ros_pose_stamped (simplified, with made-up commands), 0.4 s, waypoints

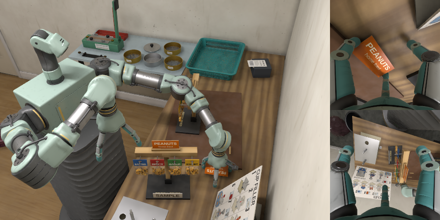R 380 -56 1183, 0 0 -100, 0 100 0, 142, tips 0 -82 147, 71 41 147, -71 41 147. L 617 284 782, 1 -2 -100, 40 -91 2, 117, tips 0 63 149, 62 -32 148, -60 -31 148. Base. Camera 951 -485 1950, -46 58 -68, 81 58 -5
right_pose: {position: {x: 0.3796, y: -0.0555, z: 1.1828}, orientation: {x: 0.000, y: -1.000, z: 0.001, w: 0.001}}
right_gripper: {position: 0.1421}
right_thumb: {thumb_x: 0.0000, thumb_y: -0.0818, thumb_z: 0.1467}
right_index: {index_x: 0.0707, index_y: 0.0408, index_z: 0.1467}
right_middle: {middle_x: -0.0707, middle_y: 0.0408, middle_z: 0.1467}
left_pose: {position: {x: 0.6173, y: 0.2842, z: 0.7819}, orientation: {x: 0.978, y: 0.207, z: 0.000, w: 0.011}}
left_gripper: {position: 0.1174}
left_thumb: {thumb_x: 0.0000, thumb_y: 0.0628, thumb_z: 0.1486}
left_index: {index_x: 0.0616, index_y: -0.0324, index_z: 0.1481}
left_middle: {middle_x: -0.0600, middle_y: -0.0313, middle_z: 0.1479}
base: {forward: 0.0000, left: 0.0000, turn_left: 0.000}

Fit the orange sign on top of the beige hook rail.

right_pose: {position: {x: 0.3794, y: -0.0556, z: 1.1829}, orientation: {x: 0.000, y: -1.000, z: 0.000, w: 0.001}}
left_pose: {position: {x: 0.6168, y: 0.2847, z: 0.7935}, orientation: {x: 0.978, y: 0.207, z: 0.000, w: 0.012}}
left_gripper: {position: 0.1027}
left_thumb: {thumb_x: 0.0000, thumb_y: 0.0627, thumb_z: 0.1486}
left_index: {index_x: 0.0525, index_y: -0.0301, index_z: 0.1493}
left_middle: {middle_x: -0.0504, middle_y: -0.0292, middle_z: 0.1492}
base: {forward: 0.0000, left: -0.0002, turn_left: 0.000}
